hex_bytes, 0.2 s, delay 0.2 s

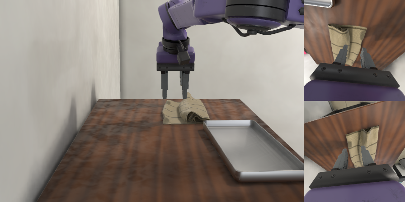R 69 205 1175, 0 97 -25, 100 -1 -3, 42. L 61 205 998, 1 97 25, -100 1 3, 42. Base. Camera 280, 0 22 98, 100 0 0

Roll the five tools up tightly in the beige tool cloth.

7F57CA8308008008008EC7EF82D8308077F78008E5800800800
